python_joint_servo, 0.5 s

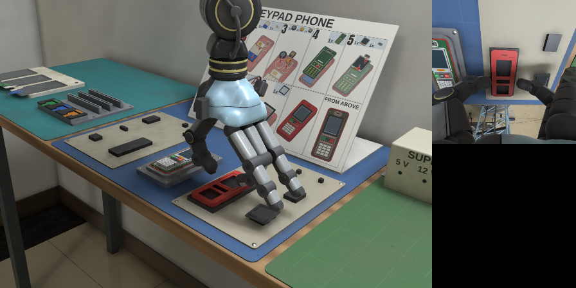R joints 7 48 -28 108 36 32 52, 613 -325 35, -1 -3 -100, -34 -94 3, 48, tips 0 -37 158, 30 122 160, 0 35 160, -30 124 157. Torso joints 583. Camera -11 -569 398, 84 36 -41, 40 -92 3
arm.servo_j([0.124, 0.844, -0.488, 1.879, 0.622, 0.563, 0.907])
arm.gripper.move(0.048)
arm.move_thumb(0.000, -0.037, 0.158)
arm.move_index(0.030, 0.122, 0.160)
arm.move_middle(0.000, 0.035, 0.160)
arm.move_ring(-0.030, 0.124, 0.157)
torso.move(0.583)

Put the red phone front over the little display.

arm.servo_j([0.126, 0.859, -0.482, 1.877, 0.621, 0.553, 0.899])
arm.move_thumb(0.000, -0.036, 0.158)
arm.move_index(0.030, 0.125, 0.156)
arm.move_ring(-0.030, 0.125, 0.158)
